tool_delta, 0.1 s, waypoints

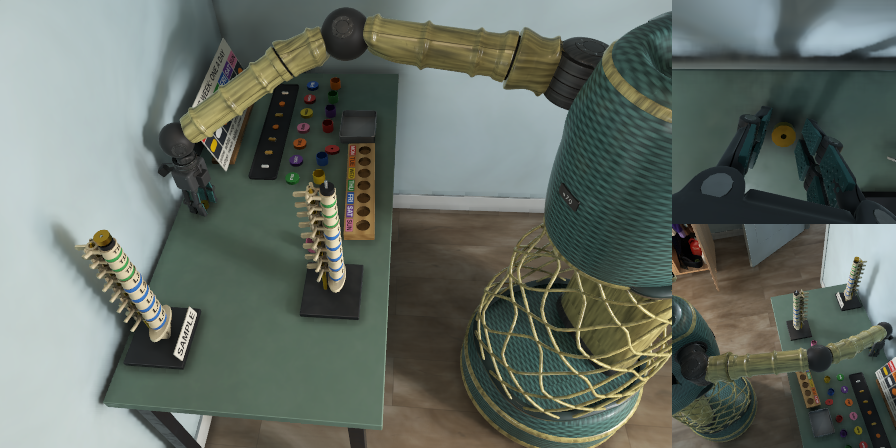R -447 1042 962, 1 100 0, 38 0 92, 42. Base. Camera 1063, -5 77 64, 100 7 0

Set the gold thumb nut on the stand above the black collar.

R500501499500500500474
